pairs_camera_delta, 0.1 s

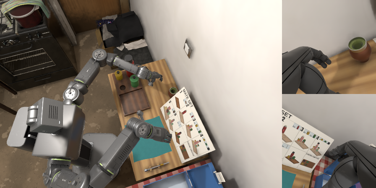R 88 202 884, 4 45 89, 100 1 -5, 81, tips 13 -10 103, 18 89 104, 3 90 105, -11 90 102, -24 88 86. L 114 -84 1317, 11 53 84, -83 51 -21, 64, tips 13 -1 104, 20 -78 105, 5 -78 105, -8 -34 56, -18 -33 50. Base. Camera 1300, -4 -44 -90

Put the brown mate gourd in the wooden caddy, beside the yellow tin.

R: position x=+0 y=+0 z=+0 rotation rx=+0.0 ry=-0.1 rz=+0.1 | L: position x=+66 y=+22 z=-5 rotation rx=-2.2 ry=-1.5 rz=-6.4 grip=+6 thumb thumb_x=+0 thumb_y=+3 thumb_z=+0 index index_x=+0 index_y=-3 index_z=+0 middle middle_x=+0 middle_y=-3 middle_z=+0 ring ring_x=+0 ring_y=+0 ring_z=+0 little little_x=+0 little_y=+0 little_z=+0 | base forward=+0 left=+0 turn_left=+0.0
